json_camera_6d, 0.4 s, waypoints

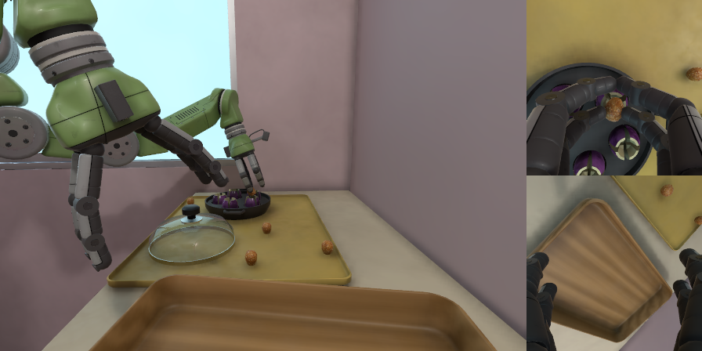R -115 37 310, 33 86 38, 67 -50 55, 126, tips 18 -74 147, 18 74 147, -18 74 147, -18 -74 147. L -21 28 801, 36 93 5, -2 7 -100, 0, tips 18 8 144, 18 -6 142, -18 -15 146, -18 15 146. Base. Camera 272, -2 -98 -20
{"right": {"position": [-0.115, 0.037, 0.310], "rotation": [-0.661, -0.071, 0.747, 0.672, -0.498, 0.548], "gripper": 0.126, "thumb": [0.018, -0.074, 0.147], "index": [0.018, 0.074, 0.147], "middle": [-0.018, 0.074, 0.147], "ring": [-0.018, -0.074, 0.147]}, "left": {"position": [-0.021, 0.028, 0.801], "rotation": [0.934, -0.355, -0.045, -0.023, 0.067, -0.997], "gripper": 0.000, "thumb": [0.018, 0.008, 0.144], "index": [0.018, -0.006, 0.142], "middle": [-0.018, -0.015, 0.146], "ring": [-0.018, 0.015, 0.146]}, "base": [0.000, 0.000, 0.000]}

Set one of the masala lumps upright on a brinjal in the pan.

{"right": {"position": [-0.115, 0.037, 0.310], "rotation": [-0.662, -0.072, 0.746, 0.673, -0.497, 0.548], "gripper": 0.126, "thumb": [0.018, -0.074, 0.147], "index": [0.018, 0.074, 0.147], "middle": [-0.018, 0.074, 0.147], "ring": [-0.018, -0.074, 0.147]}, "left": {"position": [-0.018, 0.031, 0.805], "rotation": [0.964, -0.190, 0.183, 0.198, 0.061, -0.978], "gripper": 0.000, "thumb": [0.018, 0.007, 0.143], "index": [0.018, -0.004, 0.141], "middle": [-0.018, -0.004, 0.141], "ring": [-0.018, 0.004, 0.142]}, "base": [0.000, 0.000, 0.000]}
